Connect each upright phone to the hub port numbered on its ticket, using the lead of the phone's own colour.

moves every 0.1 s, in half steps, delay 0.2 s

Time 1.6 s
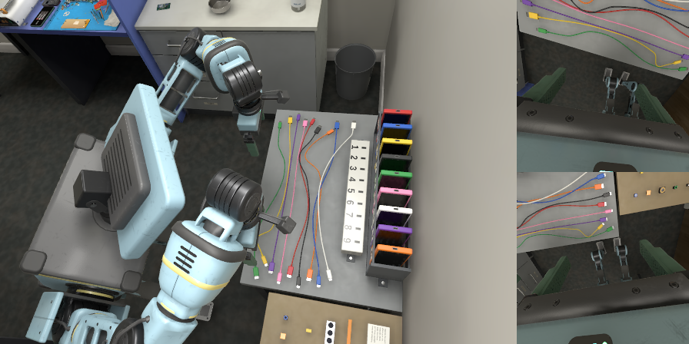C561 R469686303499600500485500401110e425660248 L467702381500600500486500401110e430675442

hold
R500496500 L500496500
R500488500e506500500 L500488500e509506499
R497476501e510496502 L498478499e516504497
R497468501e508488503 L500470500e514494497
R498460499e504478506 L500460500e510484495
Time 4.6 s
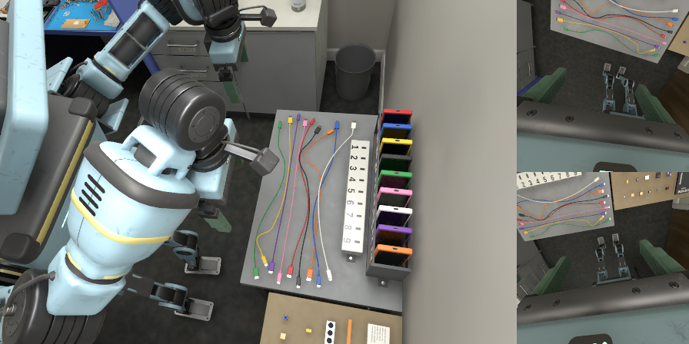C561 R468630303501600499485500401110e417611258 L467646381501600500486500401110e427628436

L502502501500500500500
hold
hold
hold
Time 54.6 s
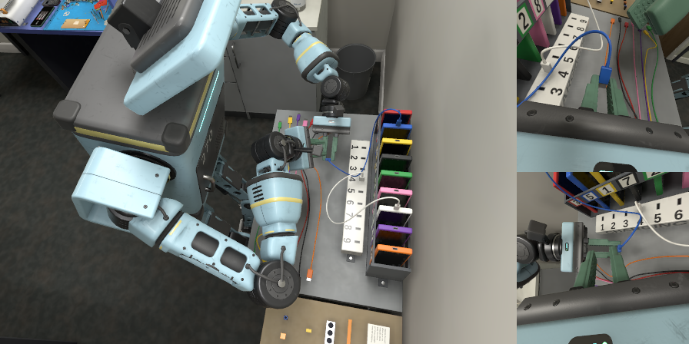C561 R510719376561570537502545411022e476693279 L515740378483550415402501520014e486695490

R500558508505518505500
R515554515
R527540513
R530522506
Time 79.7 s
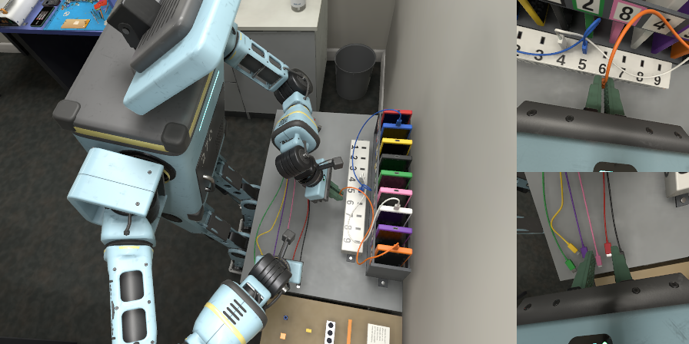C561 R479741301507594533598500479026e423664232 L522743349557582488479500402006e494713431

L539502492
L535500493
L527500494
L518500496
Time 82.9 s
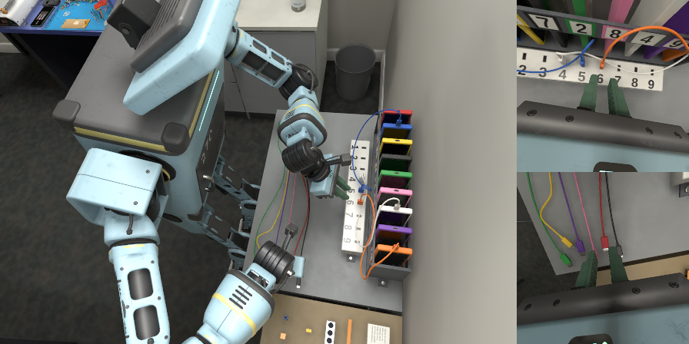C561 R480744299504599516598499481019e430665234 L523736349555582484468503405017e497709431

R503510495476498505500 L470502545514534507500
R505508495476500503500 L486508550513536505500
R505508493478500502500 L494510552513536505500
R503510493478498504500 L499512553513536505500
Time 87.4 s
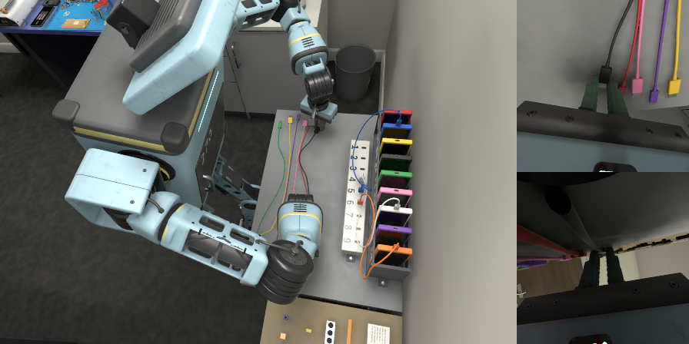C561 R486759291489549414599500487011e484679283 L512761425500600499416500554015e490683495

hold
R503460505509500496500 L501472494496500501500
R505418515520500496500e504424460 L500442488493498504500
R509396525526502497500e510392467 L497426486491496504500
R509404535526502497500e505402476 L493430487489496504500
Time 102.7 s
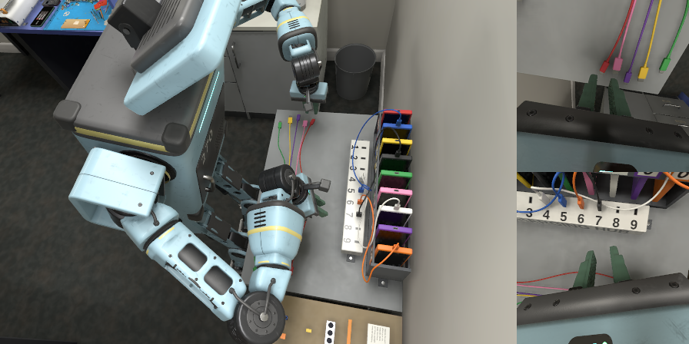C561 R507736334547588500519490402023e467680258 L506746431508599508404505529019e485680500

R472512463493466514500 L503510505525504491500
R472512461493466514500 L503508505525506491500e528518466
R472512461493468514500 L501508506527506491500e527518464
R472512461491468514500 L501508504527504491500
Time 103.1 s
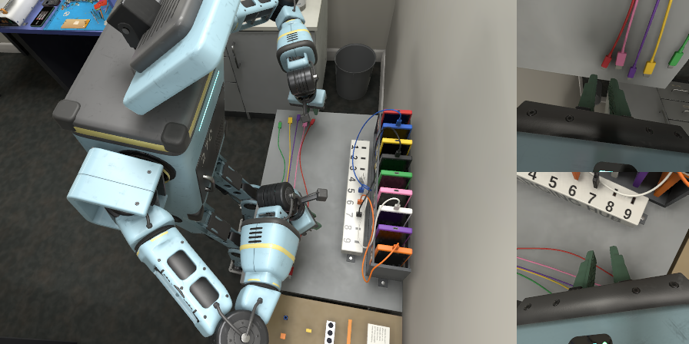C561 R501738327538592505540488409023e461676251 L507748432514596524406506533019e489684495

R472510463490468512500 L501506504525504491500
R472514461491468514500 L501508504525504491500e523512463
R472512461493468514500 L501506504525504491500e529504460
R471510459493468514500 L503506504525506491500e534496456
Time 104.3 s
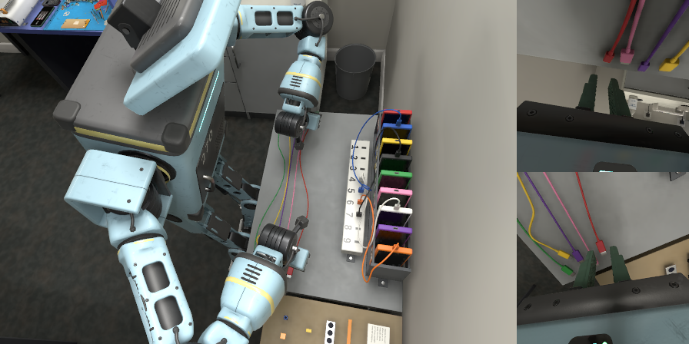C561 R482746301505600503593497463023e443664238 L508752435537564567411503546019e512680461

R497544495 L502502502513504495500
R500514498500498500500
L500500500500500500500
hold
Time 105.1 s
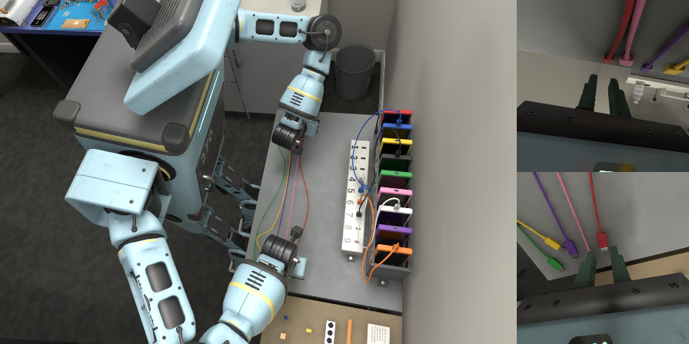C561 R479755297500600500597500474023e443667238 L508753436543550575413500549019e516678447

R502518500 L502516502
R500516500e507502505 L500514500
R500516500 L502514500
L509510494
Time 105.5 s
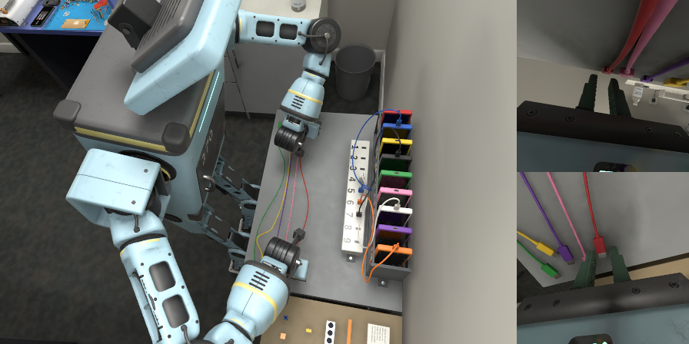C561 R480760297500600500596500473023e444669239 L509757436542550576413500549019e515680447

R500508500 L514502491
L508498488
L496500491
L492500489
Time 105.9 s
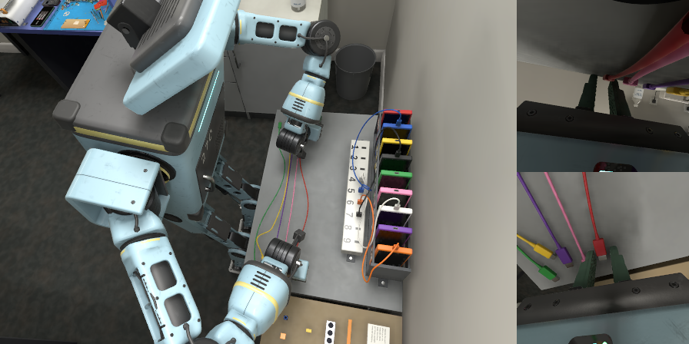C561 R480762297500600500596500473023e445669240 L511759435542550576413500549019e515681445

L494500489
L495500487
L496500489
L496500493
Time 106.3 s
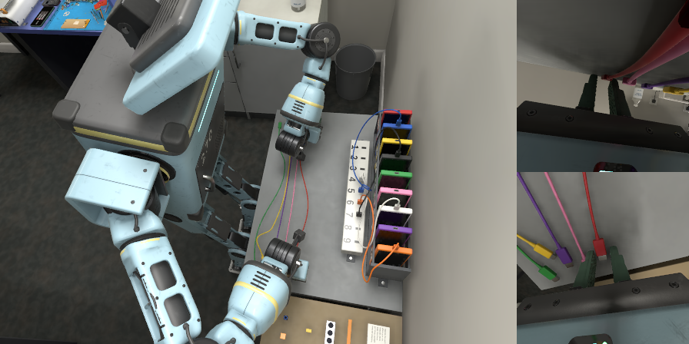C561 R480762297499600500596501473023e445669240 L510759433542550575413500549019e514682444

hold
hold
hold
L497502495e502500489
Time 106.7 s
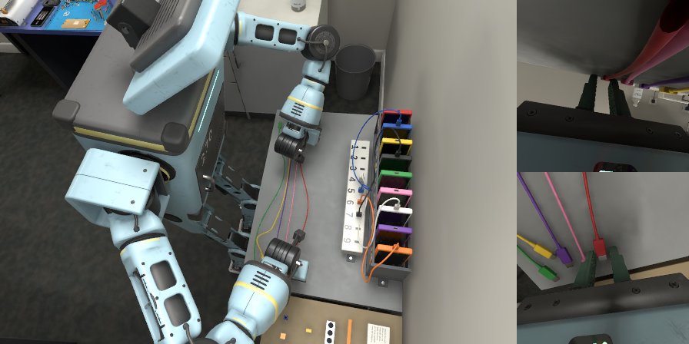C561 R480762297499600500596501473023e445669240 L509759431542550575413500549019e514682442

L494504489
hold
hold
R500504500500500498477 L499502496498500500481
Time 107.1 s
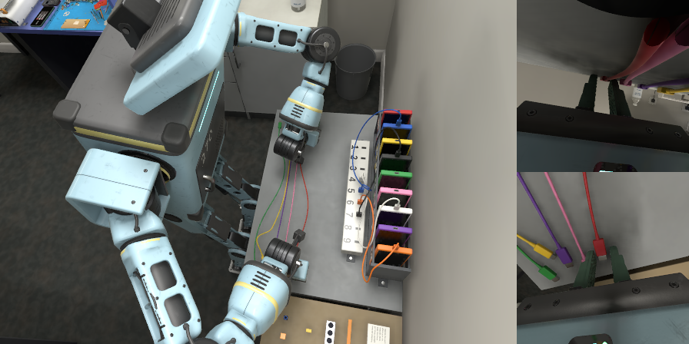C561 R480762297499600500596501473023e445669240 L508759430542550576413500549019e514683441

hold
hold
hold
hold
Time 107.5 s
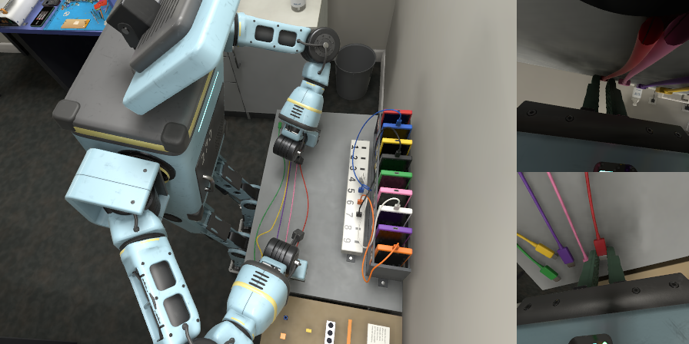C561 R479762297500600500596500473014e445670240 L508759430542550576413500549011e514683440

hold
R505474505504500499500 L498458492491498504500e514456507
R506446509508500498500 L497416484481498506500e527410515
R502430512509500496500 L500396482475496509500e526378519
R499432515510500498500 L503402483474494511500e515386536
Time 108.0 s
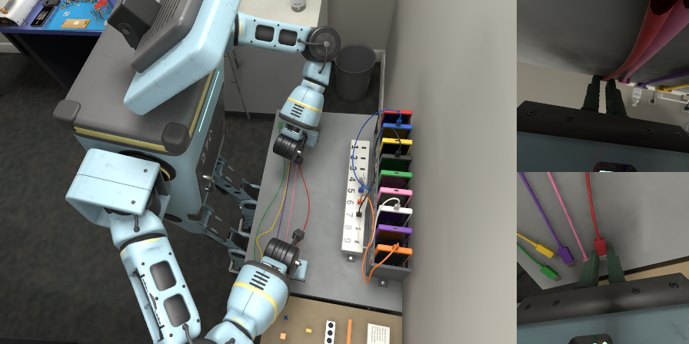C561 R480760297500600501596501473014e444669239 L508756429541553575412500548011e516680441

R506432521514498497500 L515414483470494512500
R510440529518498496500 L525432485468494513500
R516454538520498496500 L534446485466494513500
R522470547522498496500 L536454485466494513500
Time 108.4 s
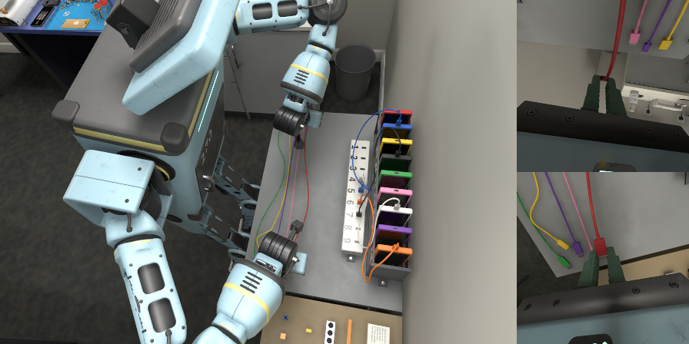C561 R481745301502600509596500474014e440662236 L509735425534570563411503545011e519656449

R524488550524498495500 L538460484466494511500
R527498552524500495500 L538460484466494511500
R527504552523500493500 L538458484464494513500
R526504550523498493500e520510508 L538456484464496513500
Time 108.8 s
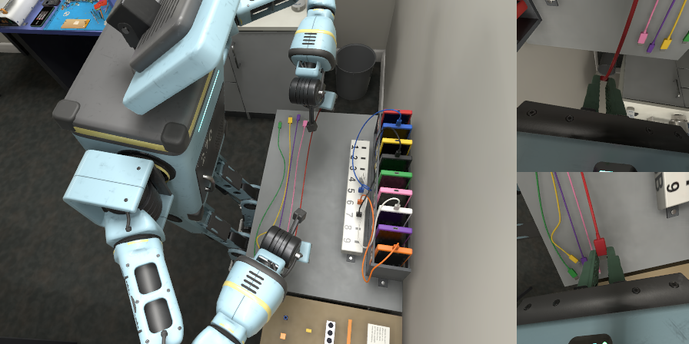C561 R486738311506596527597501475014e441662237 L518724421523588541408506539011e513644471

R527504552525498493500 L537458482466496513500
R529504551525498495500 L537458482466494513500
R528504549524498495500 L537454482466494511500
R528506549523500493500 L538456484466494511500
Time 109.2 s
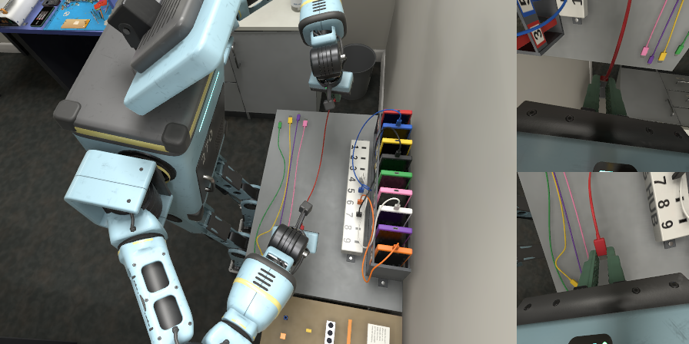C561 R492739323510590544597501476014e446665239 L526714418512598518406506534011e506642483

R526504550523500493500 L542458483466494513500
R526502550524498495500 L547460482464494513500
R528504549524498495500 L558462482464494513500
R528504549523500493500e520524520 L568468482466494513500
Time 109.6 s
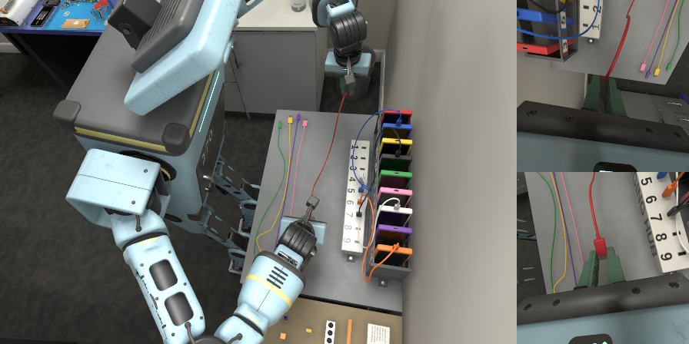C561 R497740332513582557597501477014e449669241 L533706414504600495404505529011e502642488

R526502550523500493500e520524520 L582476481466494513500
R526502550523498493500 L592482479466494511500
R526504550524498495500 L594498479467496511500
R528500547523500493500 L587512478473496508500
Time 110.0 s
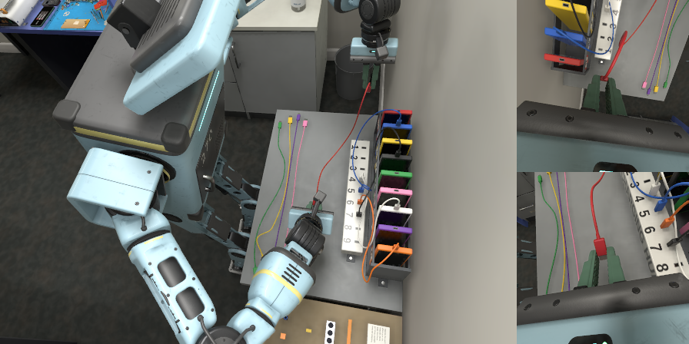C561 R503740343515570570598501478014e454675246 L548698410495595469403502523011e503645488

R528502547523500493500 L561540479485496505500e526528458
R525502544524498495500 L531560481494498501500e516526470
R514500528516500497500 L512558487e509524484
R504500509 L505546493e504520491
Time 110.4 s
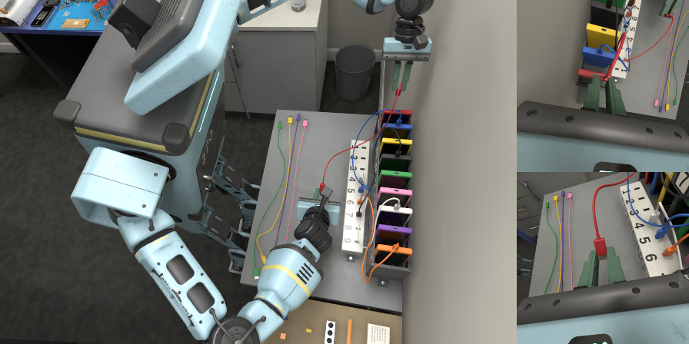C561 R510741355517554582598500479014e456687253 L566703405490587451402500520011e510652477

L499532496e503512495
L500520498
L500516500
L500514500
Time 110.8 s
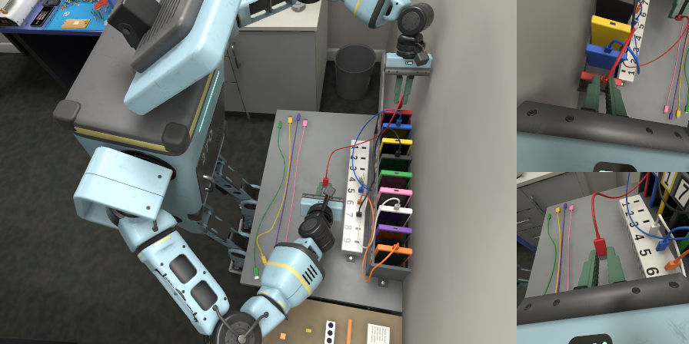C561 R511741357518550584598500479014e456689254 L567711404490587451402500520011e511655476

L498510500
hold
hold
hold
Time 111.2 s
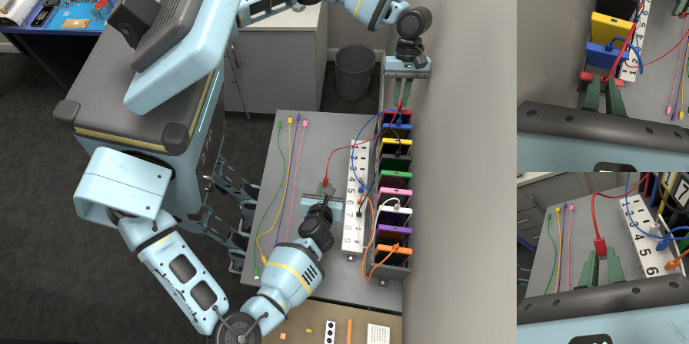C561 R511741357518550584598500479014e456689254 L567714404491587451402501520011e511656476

L500512502
L500518502
L500522502
L498520502
hold
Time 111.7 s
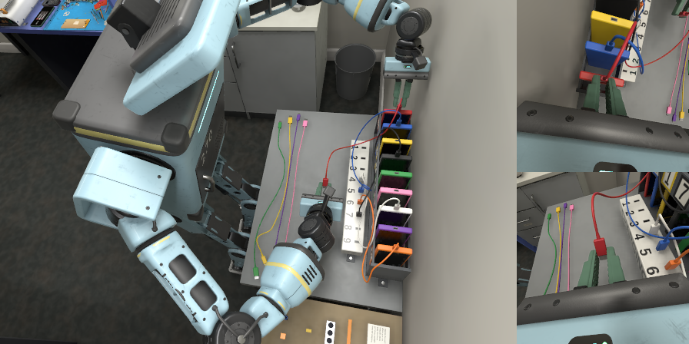C561 R511741357518550584598500479014e456689254 L567715404490586451402501520011e511657476

L498522502
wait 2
L500512502
L500504500504500501511
hold
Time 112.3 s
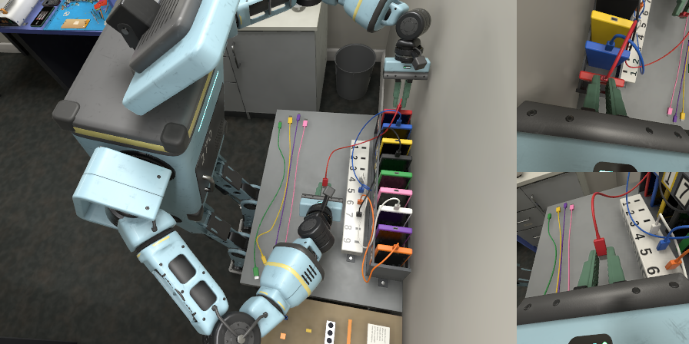C561 R511741357518550584598500479014e456689254 L567715404491586450402501520011e511657476

L500500500
L500496500
L500492502
L502466508
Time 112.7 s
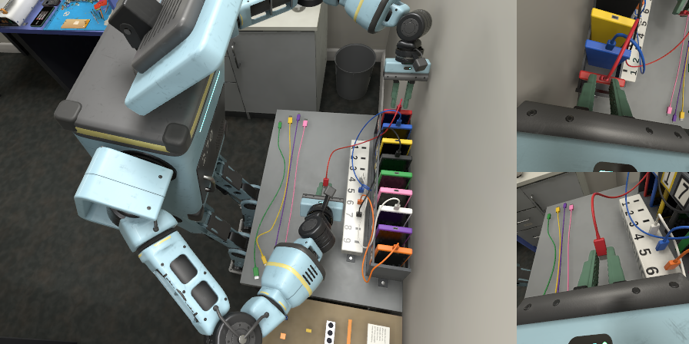C561 R511741357518550584598500479014e456689254 L567715404490587451402500520022e511657476

L503434516498500500500
L502418518e491462514
L493422514496496501500e487462519
L462446491495486503500
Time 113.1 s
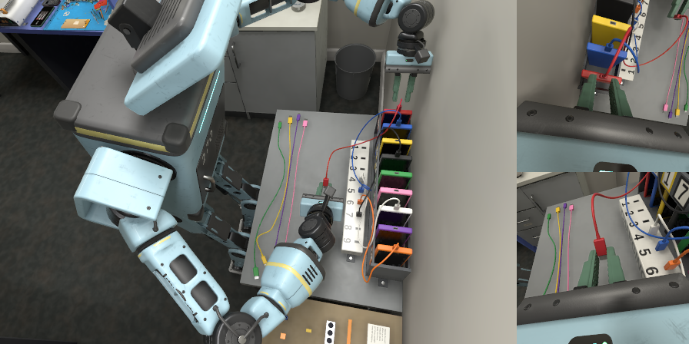C561 R511741357518550584598500479014e456689254 L568705406490586450402500520022e510652478

L428474468493474507500
L411494455492468510500
L409500451490466510500
L413506452490466510500e474494534
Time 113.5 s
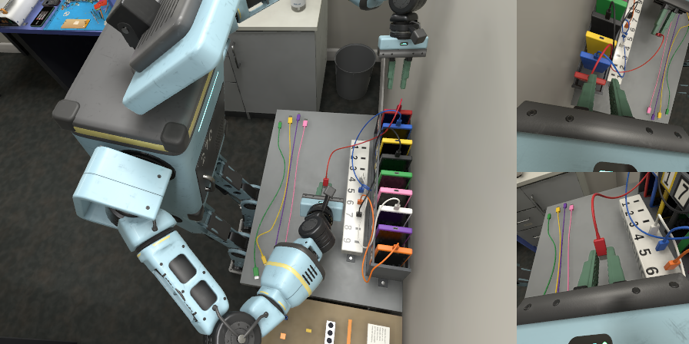C561 R511741357518550584598500479014e456689254 L557695403495584446400498506022e504649487

L421512455490466512500
L435518460490464512500
L446520464492464510500
L453526469492466510500
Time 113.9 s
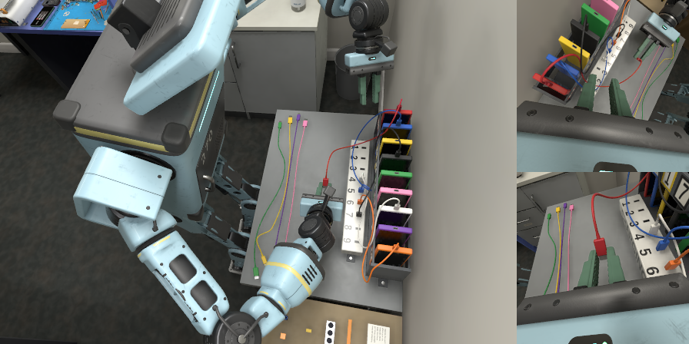C561 R511741357518550584598500479014e456689254 L539697392503580440402489481022e499648493

L460528471490466512500
L464530473490464512500
L464530473492464512500
L464530473492464510500
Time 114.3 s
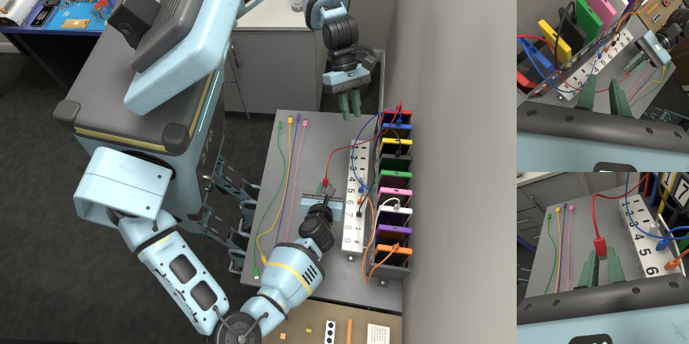C561 R511741357518550584598500479014e456689254 L529702386513576437412480457022e499650493

L464530475490464510500
L464530475490464510500
L466530474492466510500
L466530474492466510500
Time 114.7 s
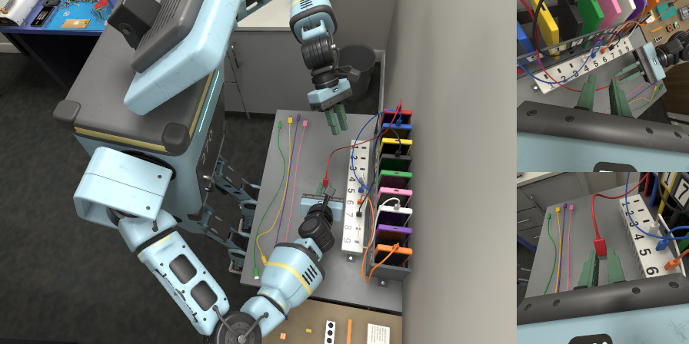C561 R511741357518550584598500479014e456689254 L522708381523574437425472440022e501654491

L466530474490464510500
L464530475490464510500e516556458
L464530475490464510500e517558452
L464528475490464510500
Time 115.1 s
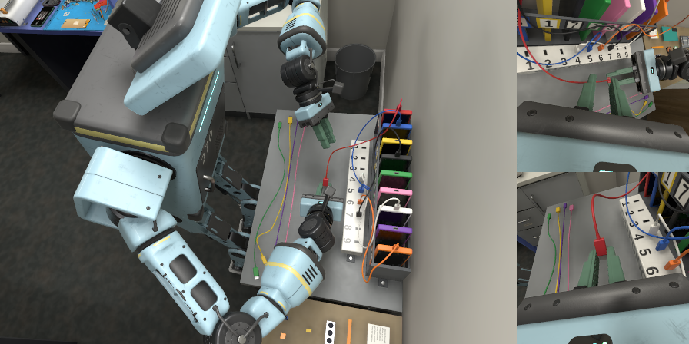C561 R511741357518550584598500479014e456689254 L513715374535572440449461423022e506669482

L464532475490466510500
L470540471491470508500
L479552467495474507500
L495556466497484505500e496548452
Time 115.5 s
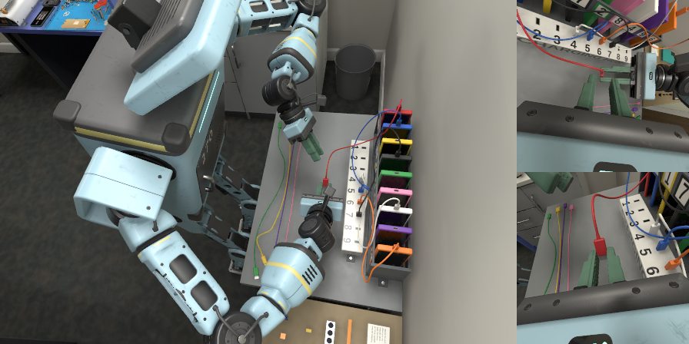C561 R511741357518550584598500479014e456689254 L506722369544571445473452416022e507683470

L510552467e496528470
L520538476e499512484
L524522485
L528510488
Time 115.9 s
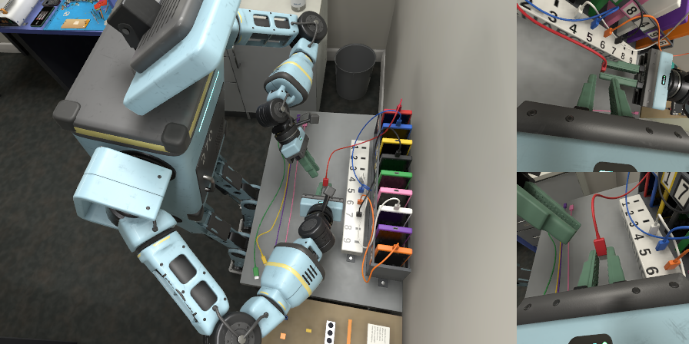C561 R511741357518550584598500479014e456689254 L505732362548571448482450415022e507690463

L529508490
L519506494
hold
hold
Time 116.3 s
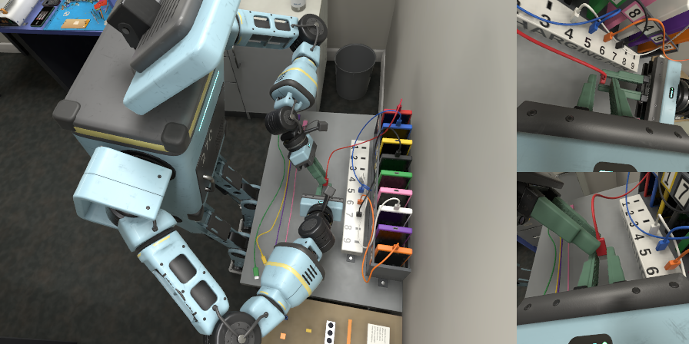C561 R511741357518550584598500479014e456689254 L511736359547571448482450415022e507691461

L498500500500500500478
hold
L500500500
hold
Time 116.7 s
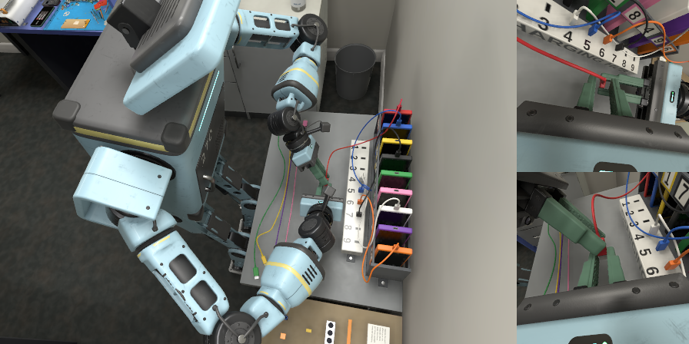C561 R511741357518550584598500479014e456689254 L511736359547571448482450415019e507691461

hold
hold
R500500500500498500512
hold
R500500500500500500500
